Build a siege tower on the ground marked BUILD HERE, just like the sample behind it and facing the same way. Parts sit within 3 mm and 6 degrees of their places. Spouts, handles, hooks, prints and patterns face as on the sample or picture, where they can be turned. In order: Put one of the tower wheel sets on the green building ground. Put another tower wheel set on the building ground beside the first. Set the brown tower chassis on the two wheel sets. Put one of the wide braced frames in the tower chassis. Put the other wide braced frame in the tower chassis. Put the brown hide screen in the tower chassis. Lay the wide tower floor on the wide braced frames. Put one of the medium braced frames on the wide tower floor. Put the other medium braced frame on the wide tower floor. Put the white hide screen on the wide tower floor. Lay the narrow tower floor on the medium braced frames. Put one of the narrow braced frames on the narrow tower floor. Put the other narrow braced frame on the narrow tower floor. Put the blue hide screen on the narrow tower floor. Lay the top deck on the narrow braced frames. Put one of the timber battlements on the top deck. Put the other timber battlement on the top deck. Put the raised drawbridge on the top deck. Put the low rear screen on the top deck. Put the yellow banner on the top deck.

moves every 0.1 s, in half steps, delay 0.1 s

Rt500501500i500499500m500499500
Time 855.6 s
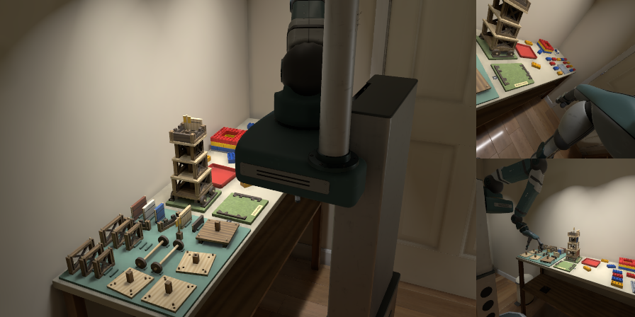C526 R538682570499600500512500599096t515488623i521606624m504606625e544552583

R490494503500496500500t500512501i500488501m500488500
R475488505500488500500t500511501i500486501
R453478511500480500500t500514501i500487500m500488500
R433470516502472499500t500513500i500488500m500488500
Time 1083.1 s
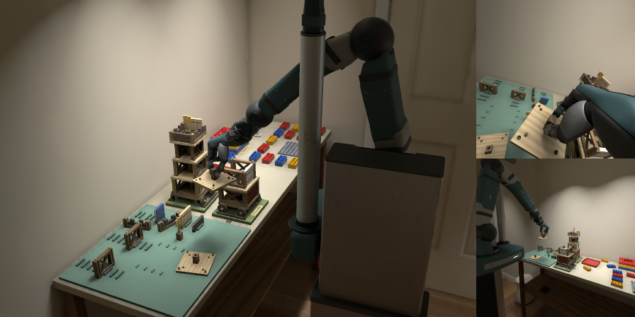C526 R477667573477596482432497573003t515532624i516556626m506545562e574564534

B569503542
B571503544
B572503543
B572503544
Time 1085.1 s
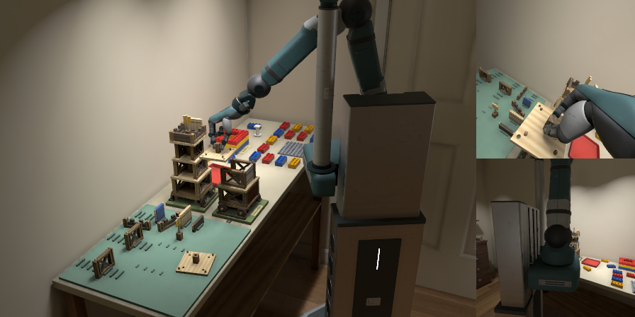C526 R477667618486596474408497540003t516532625i516556626m506545562e582564620

R529506511501502502500
R551508519501504502500
R564514525503504501500
R560524523503504501500
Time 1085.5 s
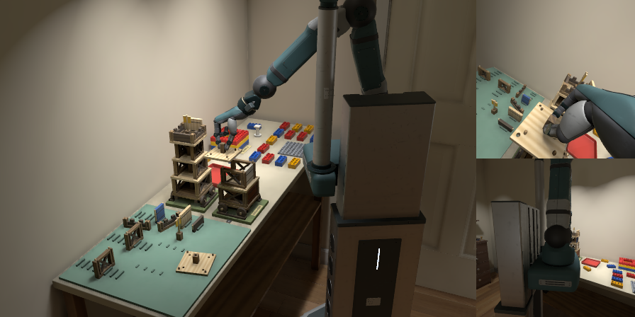C526 R483668620485596475409496542003t516532625i516556626m506545562e586563620

R546534519503504501500
R525536511t500511497
R510532506
R501518502
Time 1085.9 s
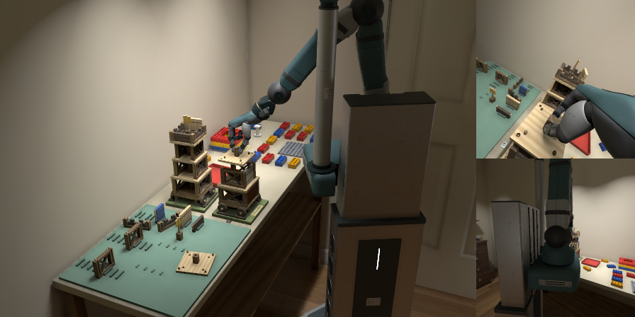C526 R493674624483596477410495544003t516532625i516556626m506545562e589563620

hold
hold
hold
R500502500
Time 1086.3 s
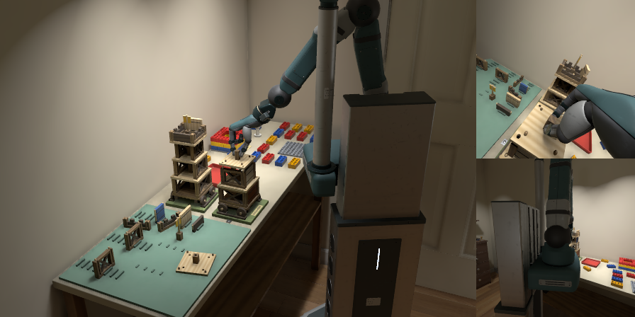C526 R493677624484596477410495544003t515532625i516556626m506545562e587563621

R500506500
R500508500502498499500
R500508500
R500510500500500500500
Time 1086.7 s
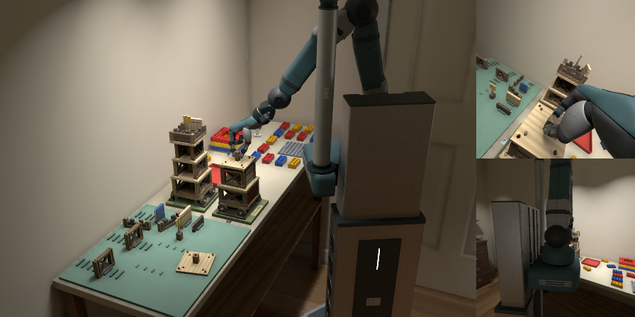C526 R493678624484596477410495543003t515532625i516556626m506545562e586563621

R503512501
R503512501
R501512502
R501508502
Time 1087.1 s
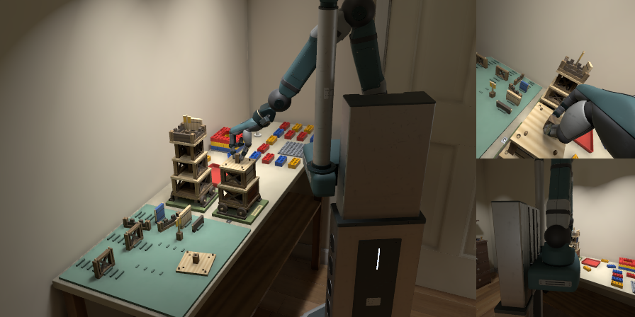C526 R493680624484596477410495543003t515532624i516556626m506545562e584564621

hold
hold
R500500500
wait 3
R500500500
hold
hold
